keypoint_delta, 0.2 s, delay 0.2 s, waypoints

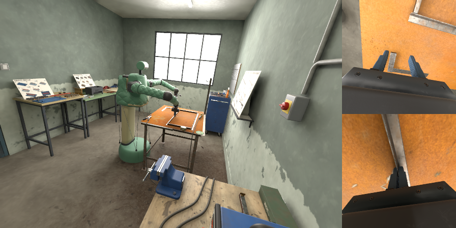R 127 719 2086, 0 100 0, -96 0 28, 3. L 130 603 2497, 0 100 0, -28 0 -96, 55. Base. Camera 736, 3 32 95, 100 -9 0

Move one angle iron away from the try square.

R506497499496499501504499499 L415500534498500503497499503 B500500500
